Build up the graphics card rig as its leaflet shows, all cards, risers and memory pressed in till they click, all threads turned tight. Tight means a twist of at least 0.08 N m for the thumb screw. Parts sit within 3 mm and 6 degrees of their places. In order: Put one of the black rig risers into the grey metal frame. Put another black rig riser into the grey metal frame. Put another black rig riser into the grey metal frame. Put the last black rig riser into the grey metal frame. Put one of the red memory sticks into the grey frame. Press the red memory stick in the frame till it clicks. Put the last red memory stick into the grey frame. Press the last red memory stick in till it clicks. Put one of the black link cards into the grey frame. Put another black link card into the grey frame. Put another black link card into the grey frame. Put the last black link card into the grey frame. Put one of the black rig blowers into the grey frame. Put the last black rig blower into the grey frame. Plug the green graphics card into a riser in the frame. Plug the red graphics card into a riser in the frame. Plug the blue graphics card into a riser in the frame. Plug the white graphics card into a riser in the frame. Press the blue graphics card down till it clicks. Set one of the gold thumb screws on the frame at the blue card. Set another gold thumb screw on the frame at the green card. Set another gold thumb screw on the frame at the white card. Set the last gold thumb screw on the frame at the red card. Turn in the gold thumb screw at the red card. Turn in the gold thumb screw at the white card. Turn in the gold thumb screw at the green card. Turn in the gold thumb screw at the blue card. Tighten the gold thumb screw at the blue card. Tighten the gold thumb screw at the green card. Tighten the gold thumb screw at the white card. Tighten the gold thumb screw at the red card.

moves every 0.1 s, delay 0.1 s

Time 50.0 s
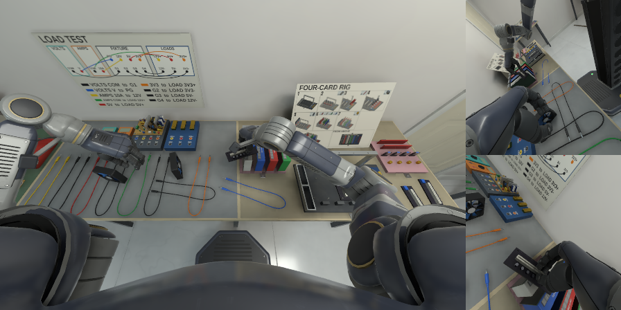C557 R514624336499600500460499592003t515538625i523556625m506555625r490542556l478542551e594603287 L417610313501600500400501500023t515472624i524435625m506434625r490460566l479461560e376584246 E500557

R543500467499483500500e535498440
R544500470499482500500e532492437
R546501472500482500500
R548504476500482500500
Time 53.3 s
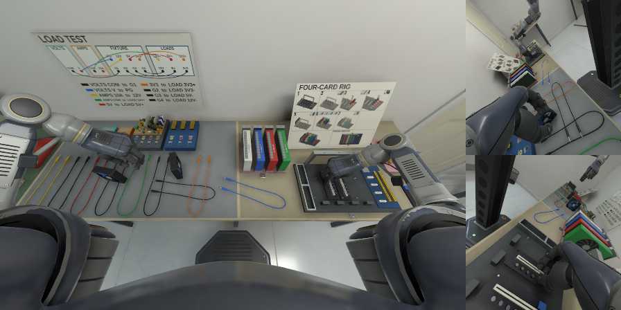C557 R600651317500600498400500497003t514538625i523556625m505555625r490543556l478542550e618591249 L416609313501600500400501500023t515472624i524435625m506434625r490460566l479461560e376584247 E500557

R500503499
R500503499
hold
hold
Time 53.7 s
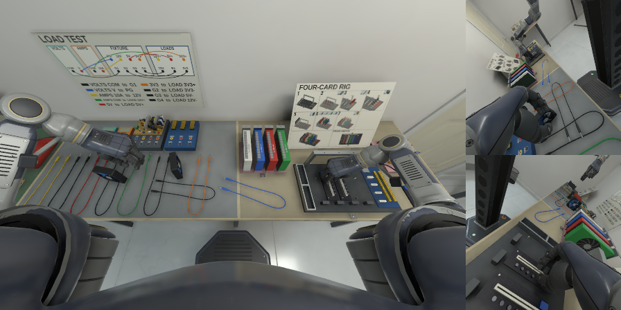C557 R600653318500600498400500497003t514538625i523556625m506555625r490543556l478542550e617591249 L416609313501600500400501500023t515472624i524435625m506434625r490460566l479461560e376584247 E500557

hold
R499505499
R499511499
R500511499
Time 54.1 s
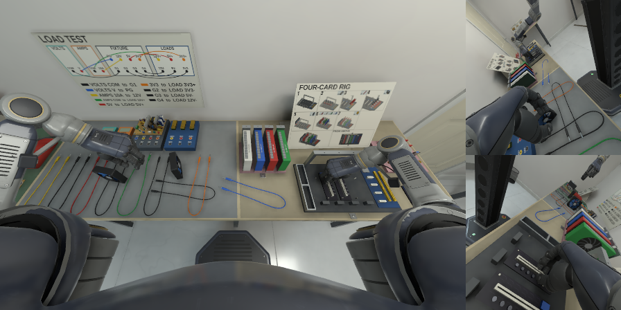C557 R600654318500600498400500497003t514538625i523556625m506555625r490543556l478542550e617592249 L416609313501600500400501500023t515472624i524435625m506434625r490460566l479461560e376584247 E500557

R500514499t503519493m500491496
R500515499
R500514499
R500508499
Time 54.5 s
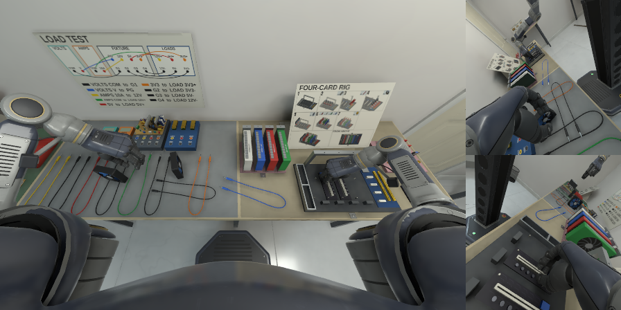C557 R601655319501600499400501497003t514538625i523556625m506555625r490543556l478542550e618592251 L417610313501600500400501500023t515472624i524435625m506434625r490460566l479461560e377584248 E500557

R500502499e501498500
R500501499
hold
R500501498500500500500
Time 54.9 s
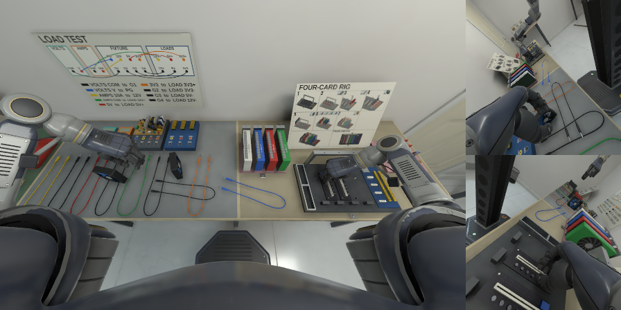C557 R600654318501600498400500496003t515538625i523556625m507555625r490543556l478542550e617591250 L416610313501600500400501500023t515472624i524435625m506434625r490460566l479461560e376584247 E500557

hold
Rt501514495i499494498m499493497
Rt500505498i500498499m500498499
R500500499t500499500i500501500m500501500
R500499499t500498500i500502500m500502500
R500497499t500497500i500503500m500503500
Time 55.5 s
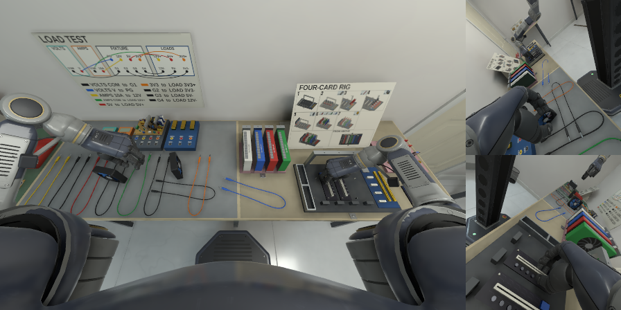C557 R600654318501600498400501496006t515536625i524557626m507556625r490543556l478542550e617591250 L416610313501600500400501500023t515472624i524435625m506434625r490460566l479461560e376584247 E500557

R498489498t500496500i500504500m500504500
R493480497500501500500t500492500i500508500m500508500r500500503l500498504
R480476496501503500500t500494500i500506500r500499503l500499503
R469475495501505500500r500498507l501498506e501499487
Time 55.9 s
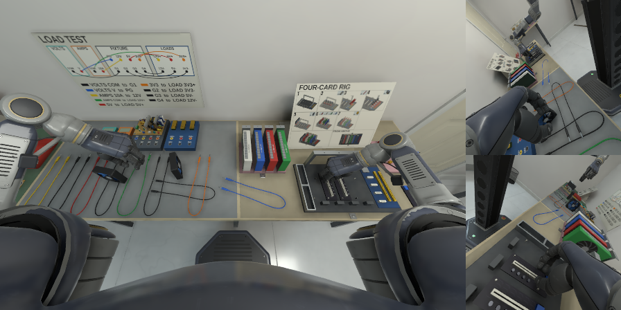C557 R598648317501600498400501498018t515530625i524563625m507562625r490542557l478541552e618590248 L416610313501600500400501500023t515472624i524435625m506434625r490460566l479461560e376584247 E500557

R468480494501505500500r500499504l501499502e501499489
R474486494500504501500l501498503
R486492497500502501500r500500502l501499503
R496497499
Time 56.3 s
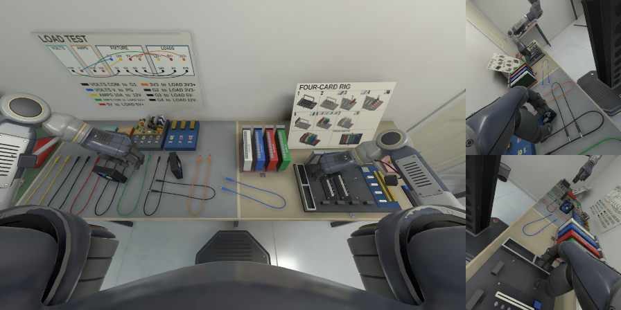C557 R585640315500600499400500504023t515528625i524565625m507565625r490541562l479539556e618590243 L416609313501600500400501500023t515472624i524435625m506434625r490460566l479461560e376584247 E500557

Rr500500502l500500502
Rr500500502
Rl500500501
R500500499 B500496500
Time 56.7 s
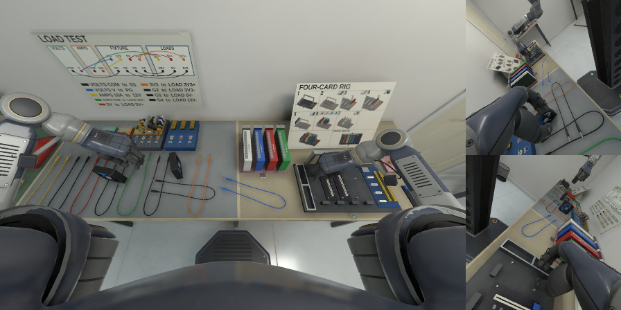C557 R585640315500600499400500504023t515528625i524565625m506565625r490541565l479539559e618590243 L416609313501600500400501500023t515472624i524435625m506434625r490460566l479461560e376584247 E500557

Rr500499501 B500490500
B500482500
B500475500
B499468500
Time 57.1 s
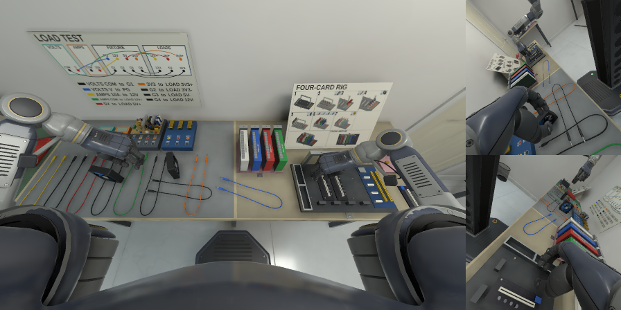C557 R586640315501600499400501504023t515528625i524565625m507565625r490540566l479538559e618590243 L417610313501600500400501500023t515472624i524435625m506434625r490460566l479461560e376584247 E500557

B499461501
B500456501
B500451500
B499446500
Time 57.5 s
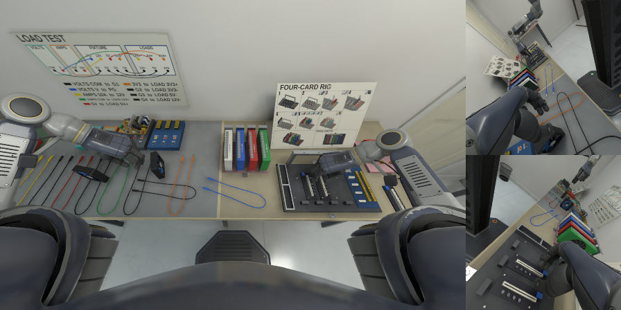C557 R585640315500600499400500504023t515528625i524565625m507565625r490540566l479538559e616590243 L417609313501600500400501500023t515472624i524435625m506434625r490460566l479461560e373584247 E500557

B499441501
B499438501
B499435500
B499433500
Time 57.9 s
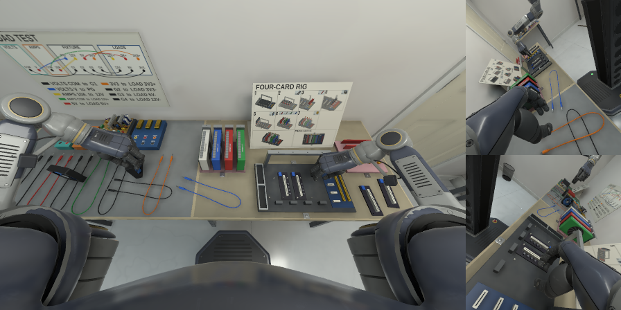C557 R585640315500600499400500504023t515528625i524565625m506565625r490540566l479538559e615590243 L417609313501600500400501500023t515472624i524435625m506434625r490460566l479461560e372584247 E500557

B499432501
B499432501
B499432501
B499433500
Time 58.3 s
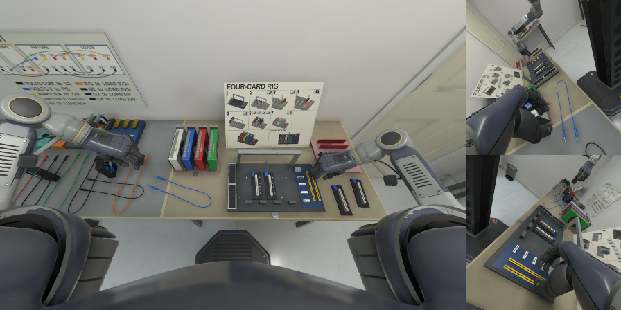C557 R585640315500600499400500504023t515528625i524565625m507565625r490540566l479538559e614590243 L416609313501600500400501500023t515472624i524435625m506434625r490460566l479461560e372584247 E500557

B499435500
B499438501
B499442501
B500446500
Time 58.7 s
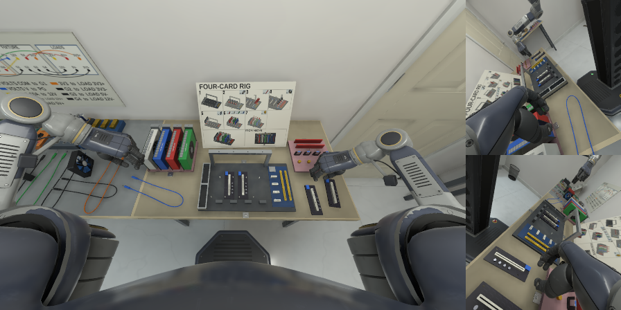C557 R585640315500600499400500504023t515528625i524565625m506565625r490540566l479538559e614590243 L416609313500600500400500500023t515472624i524435625m506434625r490460566l479461560e372584247 E500557

B500451500
B499457501
B499463501
B500468500
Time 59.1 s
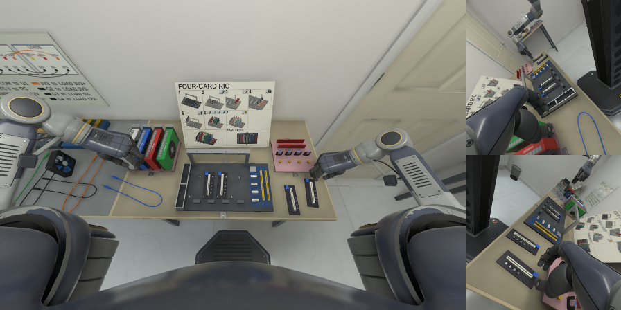C557 R585640315500600499400500504023t515528625i524565625m507565625r490540566l479538559e615590243 L416609313500600500400500500023t515472624i524435625m506434625r490460566l479461560e373584247 E500557

B500475500
B500483500
B500490500
hold
